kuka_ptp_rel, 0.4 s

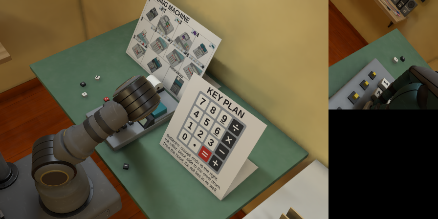R joints 26 51 51 124 -1 12 -81, 342 227 59, 0 0 -100, -2 100 0, 0, tips 13 34 105, 14 44 106, 5 36 62. Torso joints 586. Base. Camera -51 -571 1101, 41 52 -75, 79 -61 1

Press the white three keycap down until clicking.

PTP_REL {A1 -1.34, A2 2.11, A3 -1.60, A4 -1.04, A5 -0.76, A6 -1.10, A7 -0.41}
SET_thumb({thumb_x 0.9, thumb_y 11.2, thumb_z -4.1})
SET_index({index_x 2.1, index_y -11.2, index_z -4.5})
SET_middle({middle_x 0.4, middle_y 0.0, middle_z -4.8})
